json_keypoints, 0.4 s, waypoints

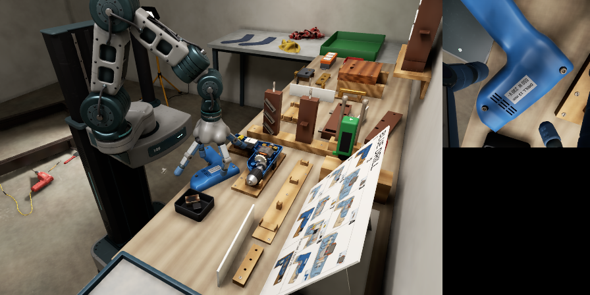R 373 42 61, -1 -2 -100, 96 -28 -1, 95, tips 0 -57 158, 124 0 138, 0 57 158, -124 0 138. Base. Camera 884 -537 624, -53 65 -55, 79 62 -3
{"arm": {"points": [375.1, 44.1, 180.6, 318.3, 58.1, 61.1, 428.5, 25.8, 60.1], "thumb": [0.0, -57.1, 157.6], "index": [123.9, 0.0, 138.3], "middle": [0.0, 56.8, 157.8], "ring": [-124.3, 0.0, 137.8]}, "base": [0.0, 0.0, 0.000]}

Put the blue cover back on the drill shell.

{"arm": {"points": [374.1, 46.1, 162.8, 322.3, 58.2, 42.8, 423.8, 28.3, 42.7], "thumb": [0.0, -52.1, 157.6], "index": [123.7, 0.0, 138.7], "middle": [0.0, 51.8, 157.8], "ring": [-124.5, 0.0, 137.3]}}
